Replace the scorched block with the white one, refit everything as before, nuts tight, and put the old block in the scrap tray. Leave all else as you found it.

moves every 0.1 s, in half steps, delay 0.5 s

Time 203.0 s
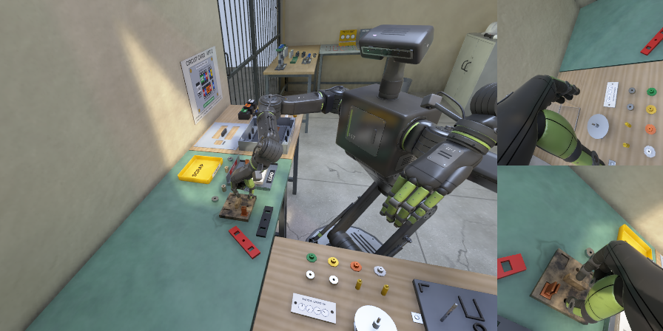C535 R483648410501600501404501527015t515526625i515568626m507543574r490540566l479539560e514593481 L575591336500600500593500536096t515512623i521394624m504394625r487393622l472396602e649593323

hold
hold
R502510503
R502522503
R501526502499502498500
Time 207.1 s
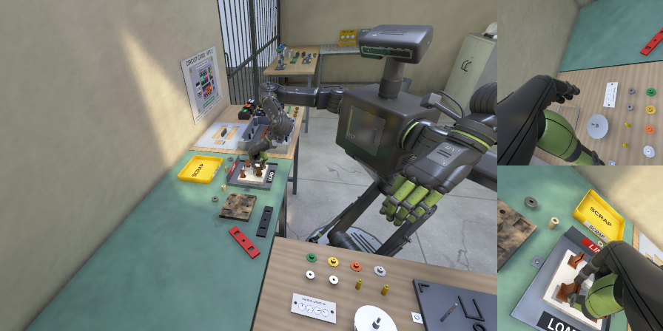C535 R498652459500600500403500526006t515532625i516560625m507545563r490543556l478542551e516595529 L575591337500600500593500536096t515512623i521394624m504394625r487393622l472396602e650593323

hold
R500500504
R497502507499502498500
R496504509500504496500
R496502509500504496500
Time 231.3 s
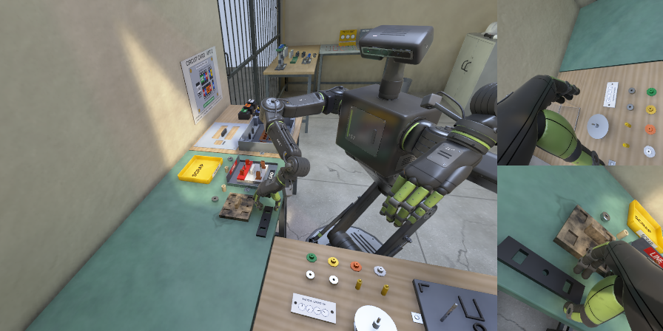C535 R505665412501600502404500528043t515518624i523576625m506576625r490540566l479539560e515595477 L575591336500600500593500536096t515512623i521394624m504394625r487393622l472396602e649593323

R501508502
R501498502
Ri501501501
hold
hold
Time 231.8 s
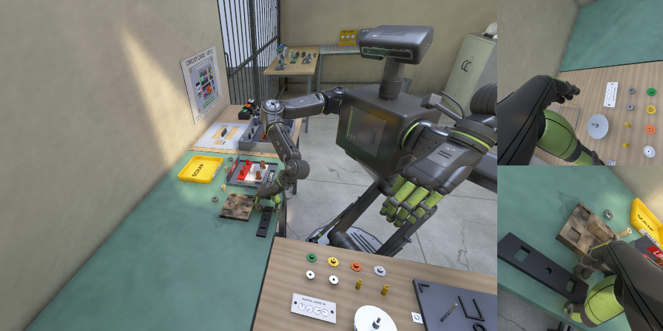C535 R505667412501600502404500528043t515518624i523576625m506576625r490540566l479539560e515596476 L575591336500600500593500536096t515512623i521394624m504394625r487393622l472396602e649593323

hold
Ri500501500
Rt500501500i500498500m500499500
Rt500505500i500494500m500495500
hold
Rt500505500i500494500m500495500
Rt500504500i500493499m500495500
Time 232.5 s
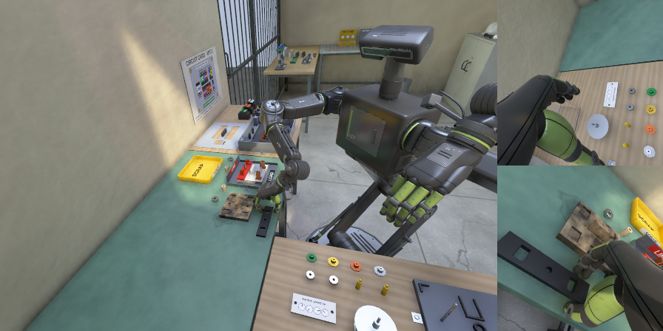C535 R505668412500600502404500528043t515518624i524575626m506576625r490540566l479539560e515597476 L575591336500600500593500536096t515512623i521394624m504394625r487393622l472396602e649593323

Rt500504500i500493499
Rt500499500i500498500m500498500
Rt501510498i499495499m500497499r500500499l500500499
Rt502520495i499492498m500493498r500500497l500500497
Rt502526492i498488496m500490496l501500497
Rr500500497
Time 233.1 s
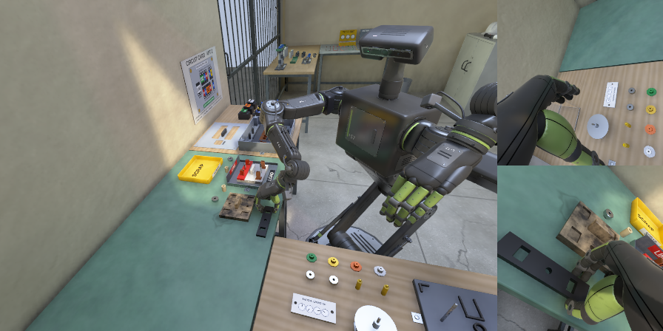C535 R505668412500600502404500528032t515523625i524570626m506570625r490540566l479539560e515597476 L575591336500600500593500536096t515512623i521394624m504394625r487393622l472396602e649593323

R502492503496500500500t502525493i498486497m500488496r500500497l501501497
R502480503490500504500t502524493i498486497
R499462506490500504500r500500497
R500446504r500500497l500500498
R501432509
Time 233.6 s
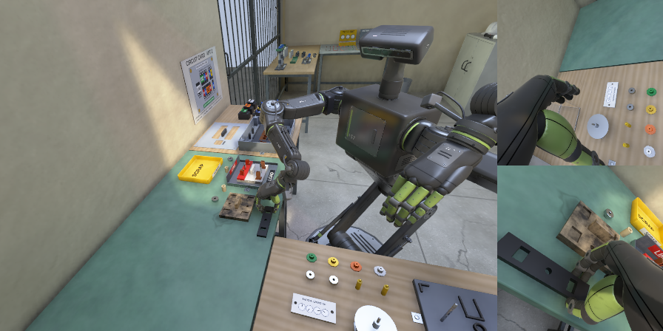C535 R505668412501600502404500528029t515525624i524568625m506569625r490540563l479539557e515597476 L575591336500600500593500536096t515512623i521394624m504394625r487393622l472396602e649593323

R501420516i499486496m499489496r500501497l500500498e500454519
R500416523e501448525
R500416531e501452532
R501420539r499501499l500501499e501458539
R500424549e503454547
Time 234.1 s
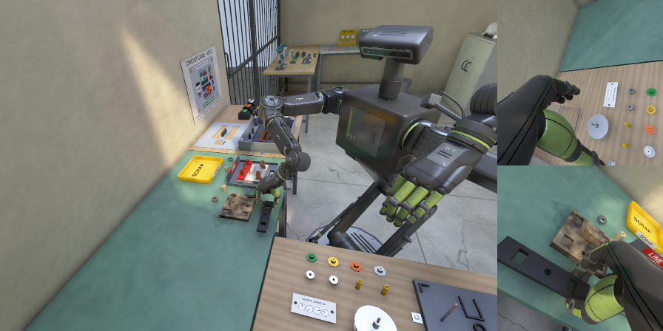C535 R505661413499600497404500528029t515525624i523568626m507568625r491540560l479540554e514593480 L575591337500600500593500536096t515512623i521394624m504394625r487393622l472396602e649593323

R500432557e510440555
R500438561t503525493r500501499l500501499e513444560
R502444567
R501452574e512474573
R500462580e521466579
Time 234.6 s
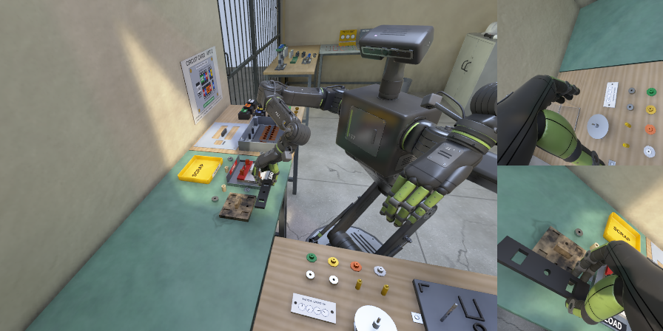C535 R505639419499600497404500528029t515525624i524568626m506568625r490541557l479540552e514581488 L575591336500600500593500536096t515512623i521394624m504394625r487393622l472396602e649593323

R499470583e523474582
R501480586e521494583
R502492588e520508586
R500506587501500502500e521520583
R499516585e524528584
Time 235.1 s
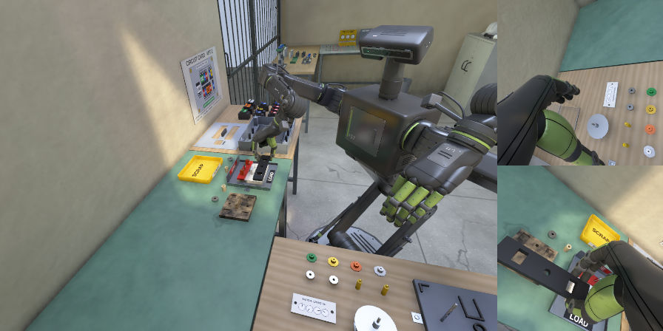C535 R505622438499600497404500528029t515525624i524568626m506568625r490542556l478542551e517569507 L575591336500600500593500536096t515512623i521394624m504394625r487393622l472396602e649593323

R500530580e525536579
R500542573e525540571
R501556563
R501566551
R500570535
